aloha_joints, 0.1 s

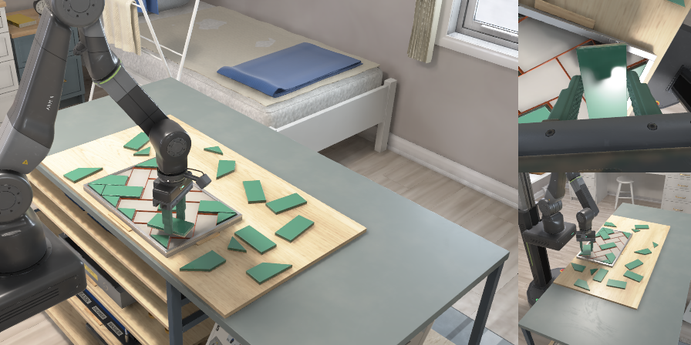R joints 14 35 111 -1 34 52, 398 -153 71, 0 -1 -100, -91 -41 1, 49. Torso joints 457. Base. Camera -312 -1179 970, 59 62 -52, 73 -68 3
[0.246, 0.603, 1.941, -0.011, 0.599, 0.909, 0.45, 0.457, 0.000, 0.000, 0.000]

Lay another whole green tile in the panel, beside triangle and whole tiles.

[0.062, 0.583, 1.982, 0.007, 0.577, 0.930, 0.40, 0.457, 0.000, 0.000, 0.000]
